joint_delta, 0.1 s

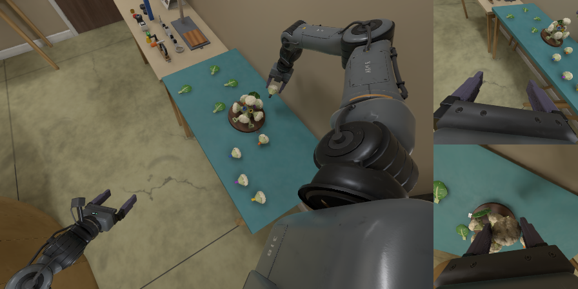R joints 30 87 -64 57 -58 18 -29, 258 -764 200, 3 3 -100, -100 -5 -3, 60. L joints 35 29 -40 87 -62 -12 -138, 538 41 256, 20 -72 -66, -94 -33 7, 94. Torso joints 628. Base. Camera 190 -52 918, 21 -36 -91, -87 -50 0

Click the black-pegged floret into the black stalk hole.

R599403524359430389399489 L500500500499500501500500 B500500500
